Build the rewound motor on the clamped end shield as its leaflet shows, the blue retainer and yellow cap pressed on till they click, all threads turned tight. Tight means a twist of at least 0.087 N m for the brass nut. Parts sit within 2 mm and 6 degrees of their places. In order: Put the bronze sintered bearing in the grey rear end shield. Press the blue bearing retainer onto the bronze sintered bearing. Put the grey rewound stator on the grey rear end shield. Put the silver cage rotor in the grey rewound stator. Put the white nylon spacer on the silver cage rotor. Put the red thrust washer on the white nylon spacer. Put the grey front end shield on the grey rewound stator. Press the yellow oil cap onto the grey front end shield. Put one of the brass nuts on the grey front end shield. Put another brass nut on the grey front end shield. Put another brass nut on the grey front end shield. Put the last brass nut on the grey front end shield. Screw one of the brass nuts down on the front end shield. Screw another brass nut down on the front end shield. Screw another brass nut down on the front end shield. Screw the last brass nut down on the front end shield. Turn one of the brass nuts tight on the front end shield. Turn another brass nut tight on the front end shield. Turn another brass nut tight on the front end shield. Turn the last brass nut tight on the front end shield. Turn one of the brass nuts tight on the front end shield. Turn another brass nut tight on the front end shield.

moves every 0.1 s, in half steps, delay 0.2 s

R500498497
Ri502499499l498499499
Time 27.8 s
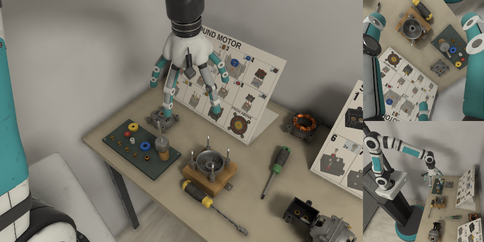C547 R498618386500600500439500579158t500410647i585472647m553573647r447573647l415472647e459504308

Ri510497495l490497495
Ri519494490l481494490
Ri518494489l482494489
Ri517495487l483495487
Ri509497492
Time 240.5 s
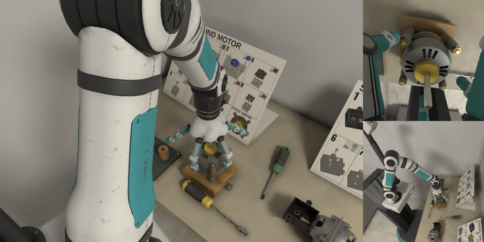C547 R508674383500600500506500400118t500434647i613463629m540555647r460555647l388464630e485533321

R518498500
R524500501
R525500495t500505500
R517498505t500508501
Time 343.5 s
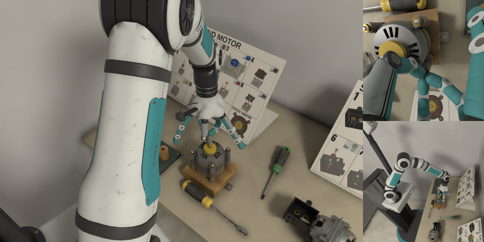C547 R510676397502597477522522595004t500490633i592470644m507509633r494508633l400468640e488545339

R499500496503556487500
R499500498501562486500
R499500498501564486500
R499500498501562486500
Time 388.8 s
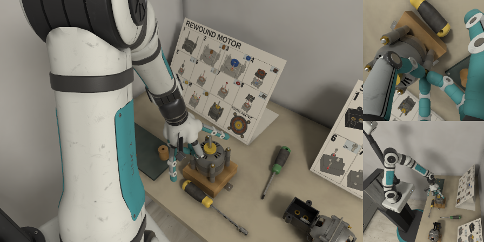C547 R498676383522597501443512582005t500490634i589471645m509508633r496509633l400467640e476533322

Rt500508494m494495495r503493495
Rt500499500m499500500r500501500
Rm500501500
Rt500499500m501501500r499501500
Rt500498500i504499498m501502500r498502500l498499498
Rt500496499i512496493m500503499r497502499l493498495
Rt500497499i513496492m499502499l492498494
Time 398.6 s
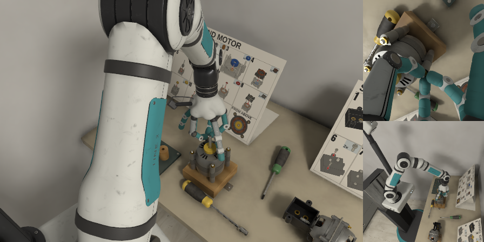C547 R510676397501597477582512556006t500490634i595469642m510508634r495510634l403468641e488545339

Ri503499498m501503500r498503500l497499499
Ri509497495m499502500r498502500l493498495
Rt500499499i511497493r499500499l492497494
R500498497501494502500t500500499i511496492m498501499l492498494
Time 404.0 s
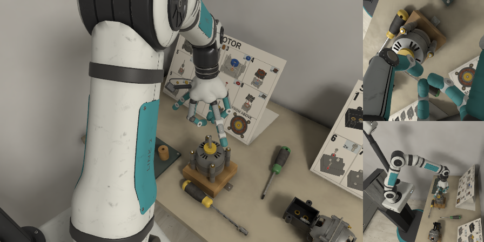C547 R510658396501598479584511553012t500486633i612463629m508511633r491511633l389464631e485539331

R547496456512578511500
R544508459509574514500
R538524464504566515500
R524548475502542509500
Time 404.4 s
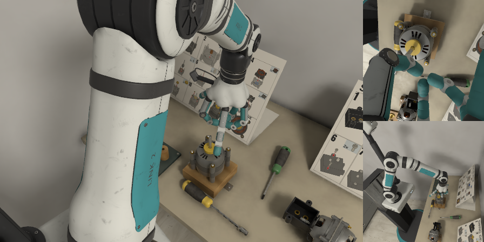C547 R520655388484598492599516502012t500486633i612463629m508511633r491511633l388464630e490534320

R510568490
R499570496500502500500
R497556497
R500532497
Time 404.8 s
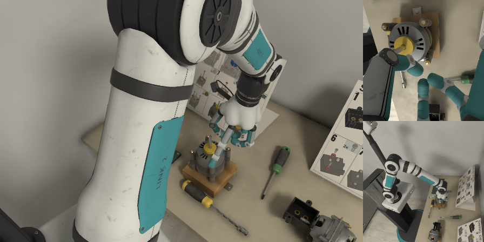C547 R524667385477597498595522478012t500486633i612463629m508511633r491511633l388464630e496536321

R500510497
hold
hold
R500506497
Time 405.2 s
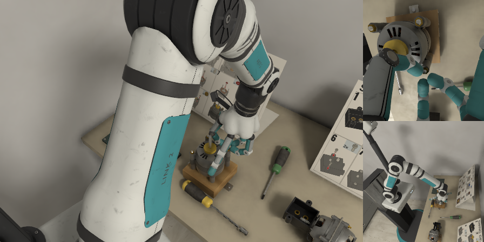C547 R524673385477597498595522478012t500486633i612463629m508511633r491511633l388464630e499539325

R500514497
R499512498
R500506500t500502500m499498500r501499500l499500499
R500502497t500506500m497496500r503496500
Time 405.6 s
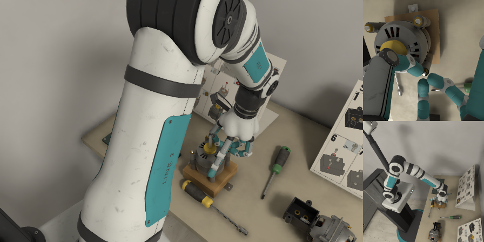C547 R524675384478597498595522478012t500486633i612463629m508511633r491511633l388464630e499540326

Rm497496500r503496500
Rt500506500m496496500r503496500
Rt500500499m499500499r504495500
Rt500502498m498498498r501499499
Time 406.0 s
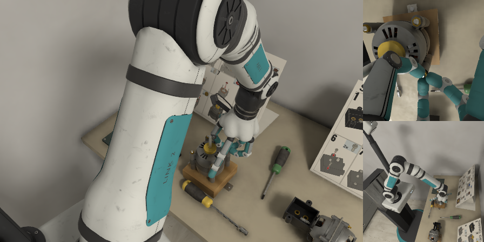C547 R524676385478597499595521478006t500490634i612463629m507509634r493509633l389464631e499541327

Rt500510492i498501502m494492493r505493493l500500499
Rt500516487i494502505m491487488r508490488l503501502
Rt500521480m488483482r512485482l505501504
Ri494502505l505501504
R499500498500504500500i494502505l503501503
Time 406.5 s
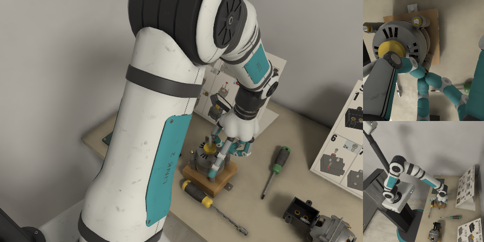C547 R524676385478597499595522478004t500490634i610464631m506509634r494508634l392465634e499540327

R499500498494526499500i494502505l502501502
R499500498489550499500i494502504l502501501
R499500498486560499500i494502504m487483482r511484482
R500500500486562499500i494502504
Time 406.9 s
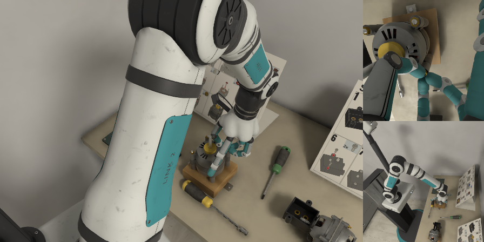C547 R524676384478597499593521469004t500490634i603466637m507509634r494508634l398467639e499540327

R500500500486564499500i493502504m485483482
R500500500487560500500t500516485i496501502m488487487r508486487l497499498
R499502498493536501500t500506496i501500499m495496496r502495496l498499499
R499502498497512500500t500499500i505499497m499501500r499499500l499500499
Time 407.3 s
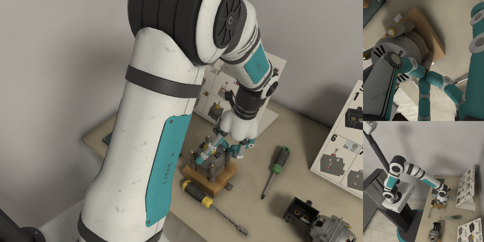C547 R524676384478597498569515429005t500490634i596469642m509508634r496509634l404469643e499540327

Rr499500500
Rt500498500m500502500r499501500
R500500497i502499499r499501500l498499499
Rt500496500i504498498m502504500r497503500l495498497
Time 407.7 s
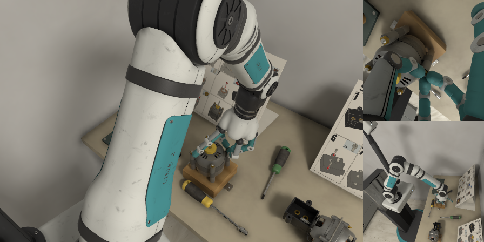C547 R523676385477597498557512419006t500490634i597469641m509508634r495509634l404469642e499541327

Ri507498495m501503499r497502499l493498495
Rm500502499l494498496
Rt500499499i506498494l495498496
R500498497503494500500t500500499m499500500
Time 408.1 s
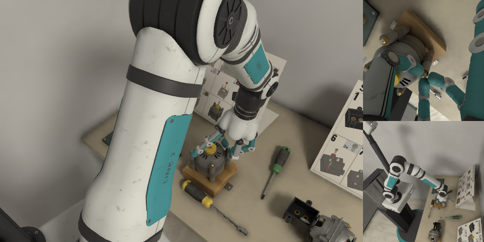C547 R524676385477597498557512419012t500486634i603466638m510511633r493512634l399467639e500541327

R500498497510462500500i508497493m499500500r500499500l494498495
R499498498518426500500l494498495
R499498498521410501500i506498495l494498495
R500498497520414502500t500502500i507498494m498499500r501498500l496499496
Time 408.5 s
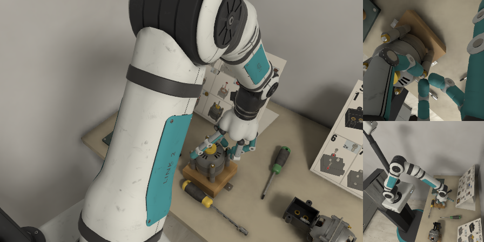C547 R524676385478597499567514427013t500485633i605466636m509512633r492512633l394465635e499541327

R500498497511446501500t500505500m497496500r503495500
Rt500505500m497496500r504495500
Rt500505499m497495499r504495499l497499497
Rt500501500m496495500r502498500
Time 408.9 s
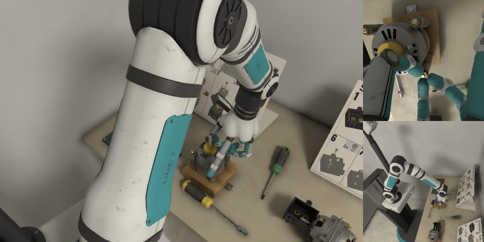C547 R524676385478597499595522477009t500488633i612464630m508511633r492510633l390464632e499541327

Rt500501499m498498499r502498498
Rt500508493i499500501m495494494r506493493l498499498
Rt500515487i496501504m492489488r510488487l501500501
Rt500520481i493502506m489485483r512484482l504501504
Ri493502506l506502505
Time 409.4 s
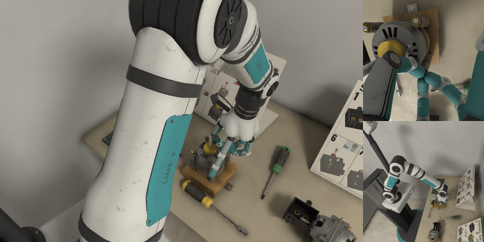C547 R524676385478597499595521478004t500489634i613463629m506507634r494507634l390464632e499541327

Ri494502505l506502505
Ri494502505l505502504
Ri494502504l504501503
hold
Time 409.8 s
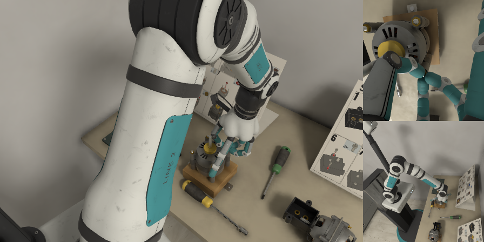C547 R524676385478597499595521478004t500490634i605466636m506508634r494508634l396466637e499541327

hold
R497500497494526499500i495502503m488485483
R497500497489552499500
R497500497487562500500i495502503
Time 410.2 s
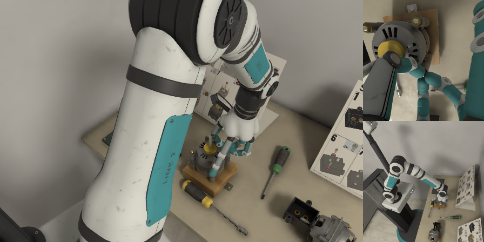C547 R524676385478597498594521475004t500490634i599468640m507508634r494508634l400467640e499541327

R499500498486564499500
R499500498486564499500i497501501m485487482
R499500498487558500500
R499502498492536499500i497501501r508481481
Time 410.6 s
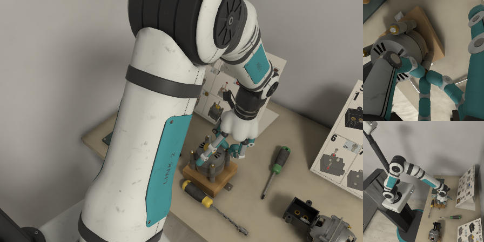C547 R524676384478597499573516434005t500490634i594470643m509506634r496509634l400467640e499540326

R499502498497514500500
hold
Ri498500501m482488482r507480481
R500498497500500500500
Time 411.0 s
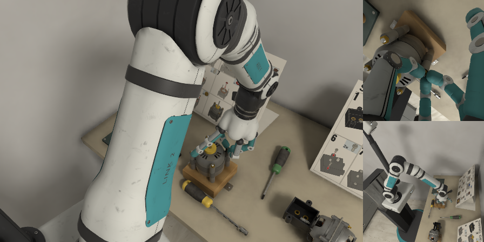C547 R524676384478597499557512419006t500490634i591471644m510506634r497510634l400467640e499540326

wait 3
Rt501517484m484489485r507483485
Rt500508494m493495495r503492495
Rt500499500m501500500r500501500
hold
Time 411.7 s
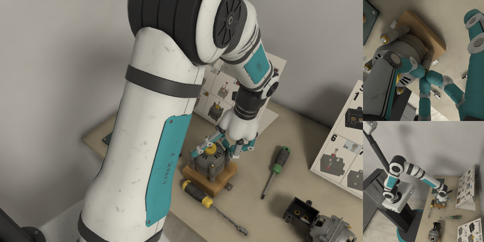C547 R524676384478597499557512419005t500490634i589471645m510506634r496509634l400467640e499540326

Rt500499500m501501500r499501500
Rt500498500m500502500r499501500
Rt500497500m501503500r498502500
Rt500497499i508498496m500504499r497503499l496499497
Ri515495491m499503499r497502499l494498495
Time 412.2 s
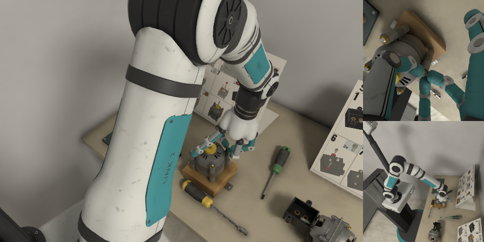C547 R524676384477597499557512419008t500488634i589471645m511507634r495510634l400467640e499540326

Ri516495490m498502499r498500499l495499496
R499496498i514495490l490497492
R499478498500502500500i510497493
R499452498i507498495
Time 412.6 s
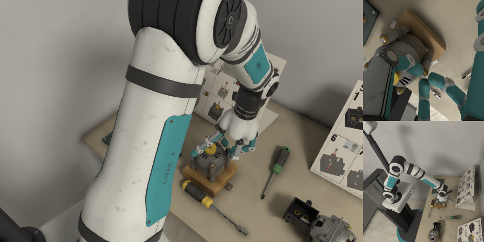C547 R524676384477597499557512419013t500485633i604466637m509511633r492512633l397467638e499540326

R500420497m499500500
R498400494502498499500l496499496
R480422475514480489500
R457460450529460479500i501500499
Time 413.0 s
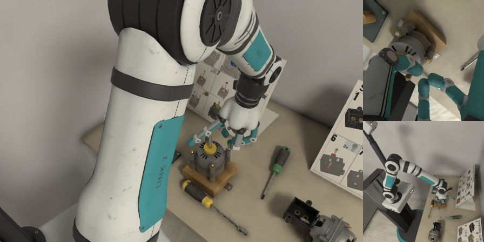C547 R524663385478598499556512418012t500485633i611464630m509511633r492512633l390464632e496536321

R447490438535452474500l496499496
R449512438534450469500
R464538452524462475500
R484564477510484490500
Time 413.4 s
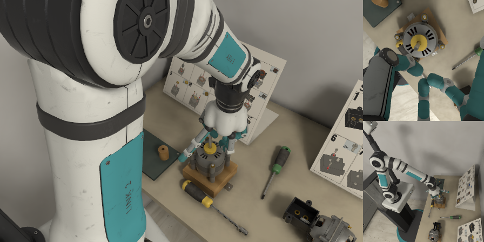C547 R515655375493598516580515442012t500485633i612464629m508511633r492512633l389464631e482527302

R499572496500496497500l497499497
R503564500
R500542497
R499516496l498499498
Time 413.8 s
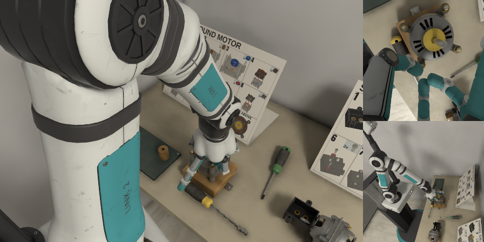C547 R511669371499598522588512454012t500485633i613464629m508511633r492512633l389464631e481526302

hold
hold
Rl500500499
hold
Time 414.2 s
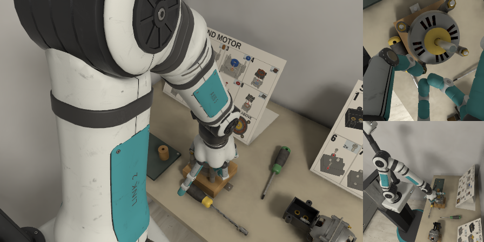C547 R511673371499598522588512453012t500485633i613464629m508511633r492512633l387463629e484528306

R500498500
Rl498499498
Rl498499498
hold
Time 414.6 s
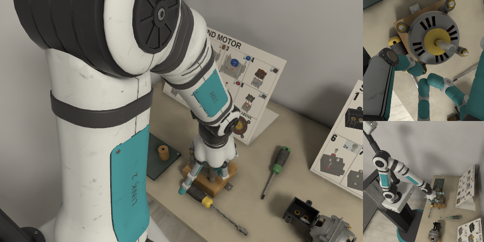C547 R511673371499598522588512453012t500485633i613464629m508511633r492512633l391465632e484528306

Rl496499496
R499500498l496499496
R500508497
R500514497
R500512497
R500508497t500502499m499499500r501498499l497499497
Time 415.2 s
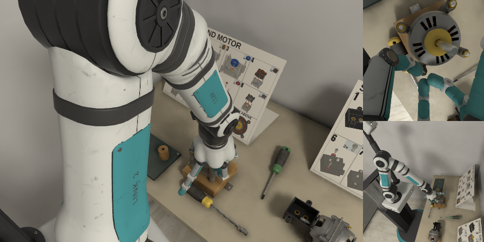C547 R511674371499598522588512453012t500485633i613464629m508511633r492512633l390464632e484528307

Rt500506499m497496500r503495499
Rt500505500
Rt500505500m497496500r503496500
Rt500501499m499499499r501499499
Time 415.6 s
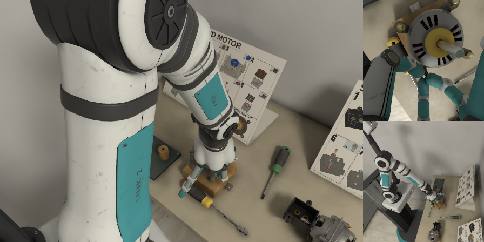C547 R511676371499598522588512453007t500489632i613464629m507509633r493509633l390464631e485529309

Rt500507493i497501502m495494493r505494493l499500499
Rt500515486i495501505m490488487r509487487l502501502
Rt500519482i494502505m488484483r512484483l505502504
Ri494502505m488484484l506502505
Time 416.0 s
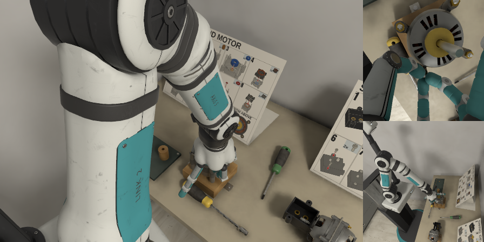C547 R511676371499598522588512453005t500490633i611464631m507508633r493509633l390464632e485529309

Ri492502506l506502505
R499500498501504502500t500519482i496501503m488484483l506502505
R499500498501526507500i499500501l504501503
R499500498500550513500
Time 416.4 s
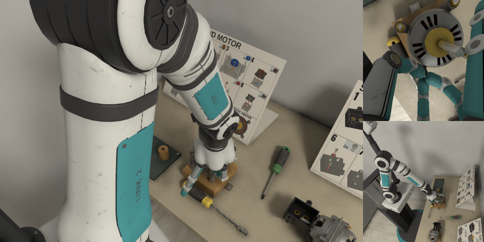C547 R511676371499597522588512453005t500490633i600467640m507508633r493509634l397467637e485529309

R499500498499560514500
R499500498499562514500
R499500498499564514500
R500500500500560513500t500515486m489488488r509487488
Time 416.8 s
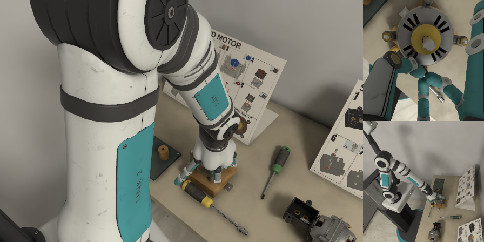C547 R511676371499597522563518425005t500490634i600467640m507508633r494509634l400467640e485529309

R500500500501536507500t500506495m495496496r502495496
R500500500501512504500t500500499m498501500r498500500
Rt500499500
R500500500500500500500m499502500r498501500
